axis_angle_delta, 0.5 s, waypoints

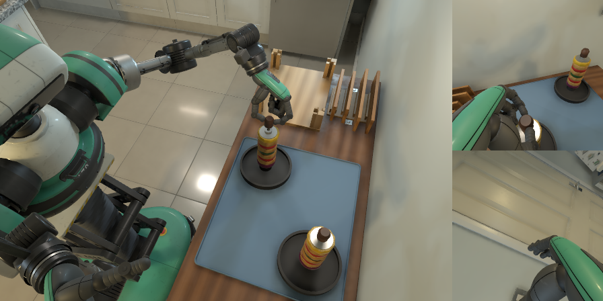R 505 -250 460, 93 32 17, 34 -93 -11, 96, tips 15 -12 123, 21 106 124, 4 106 125, -13 107 122, -28 104 102. L 535 266 226, -3 -51 -86, -99 -8 8, 11, tips 18 -28 107, 18 -64 108, 7 -45 65, -10 -42 58, -22 -41 52. Base. Camera 641 -253 855, -24 53 -82, 94 34 -6

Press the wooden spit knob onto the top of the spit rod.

right position: 0.0 0.0 0.0
left position: -0.1 0.1 -1.6; rotation: 0.98 0.16 -0.12 9.8; gripper: 0.7; thumb: 0.0 -0.2 -0.2; index: 0.0 0.4 -0.1; middle: 0.0 0.0 0.0; ring: -0.1 -0.1 0.0; little: 0.0 0.0 0.0
base: 0.0 0.0 0.0
